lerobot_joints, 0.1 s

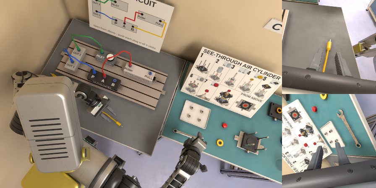R joints -4 29 28 133 -140 90 -78, 410 -380 148, 71 0 -70, -69 18 -70, 33. L joints 30 51 -62 130 -108 52 -31, 275 26 51, -3 -74 -68, -100 4 0, 33. Torso joints 460. Base. Camera 128 -172 1182, 28 12 -95, 55 -83 6
{"right_j1.pos": -4.1, "right_j2.pos": 29.5, "right_j3.pos": 28.4, "right_j4.pos": 133.0, "right_j5.pos": -140.0, "right_j6.pos": 90.3, "right_j7.pos": -78.0, "right_grip.pos": 30, "left_j1.pos": 30.4, "left_j2.pos": 50.6, "left_j3.pos": -62.3, "left_j4.pos": 129.8, "left_j5.pos": -108.1, "left_j6.pos": 51.9, "left_j7.pos": -31.2, "left_grip.pos": 30, "t1.pos": 459.5, "forward.pos": 0.0, "left.pos": 0.0, "turn_left.pos": 0.0}

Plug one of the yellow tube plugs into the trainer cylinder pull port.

{"right_j1.pos": -4.1, "right_j2.pos": 29.5, "right_j3.pos": 28.4, "right_j4.pos": 132.9, "right_j5.pos": -139.9, "right_j6.pos": 90.3, "right_j7.pos": -78.1, "right_grip.pos": 30, "left_j1.pos": 30.1, "left_j2.pos": 46.9, "left_j3.pos": -63.8, "left_j4.pos": 128.1, "left_j5.pos": -111.9, "left_j6.pos": 52.5, "left_j7.pos": -29.2, "left_grip.pos": 26, "t1.pos": 459.5, "forward.pos": 0.0, "left.pos": 0.0, "turn_left.pos": 0.0}
